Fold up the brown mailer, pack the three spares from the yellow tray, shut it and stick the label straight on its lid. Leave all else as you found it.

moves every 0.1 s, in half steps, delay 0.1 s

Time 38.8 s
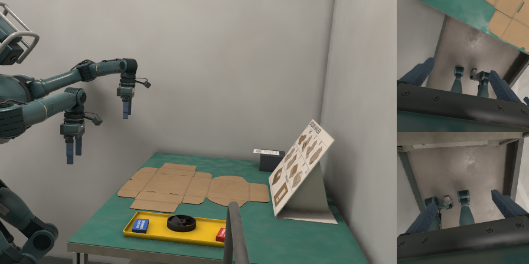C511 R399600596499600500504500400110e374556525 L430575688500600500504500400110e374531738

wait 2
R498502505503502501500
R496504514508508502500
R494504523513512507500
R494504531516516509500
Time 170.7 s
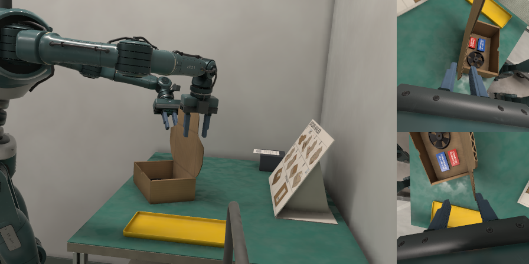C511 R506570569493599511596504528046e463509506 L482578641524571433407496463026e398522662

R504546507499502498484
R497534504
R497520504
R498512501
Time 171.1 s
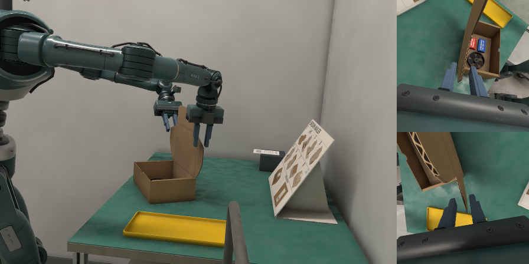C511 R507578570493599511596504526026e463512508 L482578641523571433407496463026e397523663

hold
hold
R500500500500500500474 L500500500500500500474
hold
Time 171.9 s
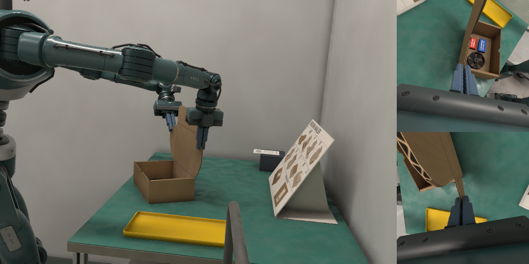C511 R507579571493599511596504526002e463512508 L482578641523571433407496463002e397523663

hold
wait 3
R493500499501510497500 L495502498502488499500e472492540
R487500498502520495500 L488502495503478496500
R484500500502526495500 L483502493503474496500
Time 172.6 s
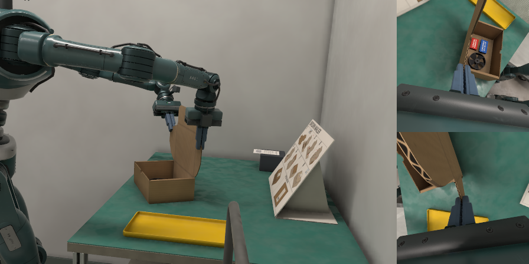C511 R506579570496599511598502519002e462511505 L481578640530571436410498456002e391522671

R486500499501530497500 L485502492501468497500
R487500500500534500500 L486502491500464500500
R487500500500536500500 L487502489500464500500
R488500502502536499500 L487502489500464500500
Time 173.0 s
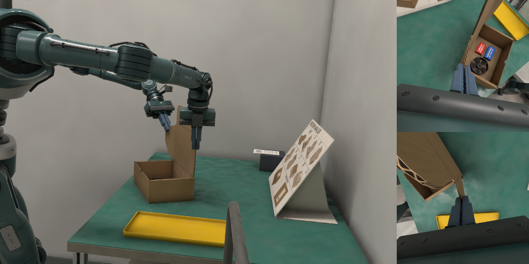C511 R503579570501599512600500494002e462511501 L478578639547571447425501434002e381519681

R488500502502536499500 L489502488500462500500e485452519
R488500502500532500500 L490502490500466500500e504442507
R490500503500526500500 L494502492500474500500e514446497
R492500502500520500500e499496498 L496502493499480503500e518444488
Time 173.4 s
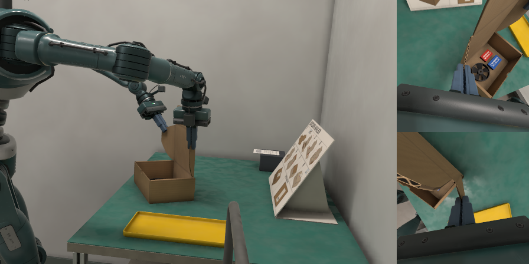C511 R500579570505599512595499470002e461511498 L476578636560570461444502417002e380507684

R495500503501518502500 L497502495499480503500e524438481
R495500503500518500500 L495504496501480502500e523446479
R492502502502518499500 L494502494501482502500e510478490
R495500503500516500500 L494504492499484503500e496514505
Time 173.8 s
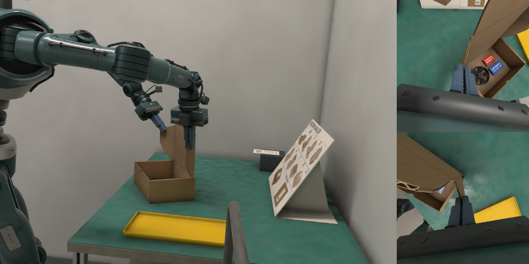C511 R498579571507599512591499457002e461511498 L475578635565570470456502410002e383498681

R495500503502514499500e500496500 L494504494498484501500
R495500503502514499500 L496504493500484500500
R493500504502522499500 L497504490500476500500
R488502507504530498500 L493506488500468500500
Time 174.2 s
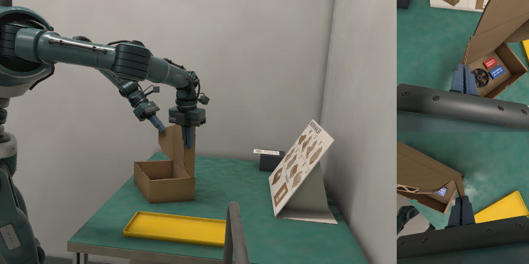C511 R497579571509599511584498446002e461511498 L474578633570569480470502405002e380508684

R486500508504534498500 L495506487499464498500
R486500508504536498500 L495506487499464498500
R488502507504536498500 L496506484501464497500
R488502507504536498500 L496506484500462496500e523532476
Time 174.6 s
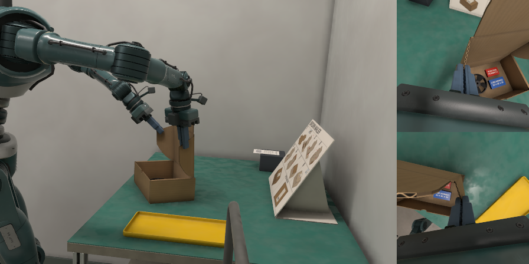C511 R494580573515598510566498425002e461511497 L473578630575566500498503400002e381519681

R488502507505534497500e502498504 L497506486499462494500
R488502507504534495500e502494504 L495508487499464494500
R486504508508534494500e501498502 L495508487500464491500
R483508507510532490500 L492510486501466488500
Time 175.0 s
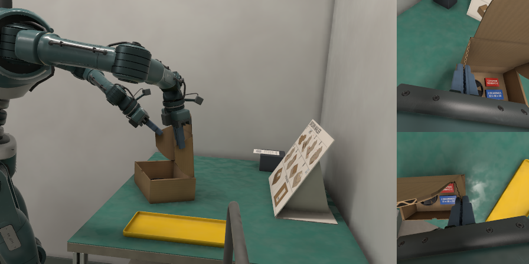C511 R491580575523597510545499410002e461511498 L472579626576561521526501403002e387526674

R480510504511530487500 L489514488502468483500
R476512502515528481500 L484516488504472478500
R476518497515520476500 L480522488505480472500
R474522494514510472500 L476526490509488470500e497542472
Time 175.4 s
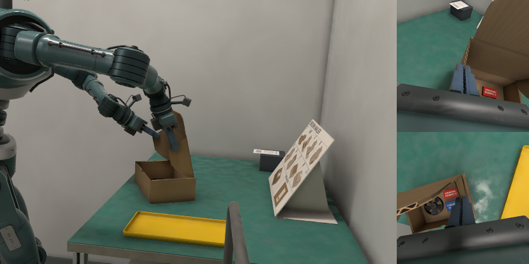C511 R486583575540591513527503404002e460514495 L469582623580546537544496410002e389536666

R475526491513504470500 L474528494513494468500e493536479
R476526490513500468500 L475530495513500468500e490536481
R477528487510496468500 L477530499515502469500e488536482
R480530488508494468500 L478530501516504471500e490534481
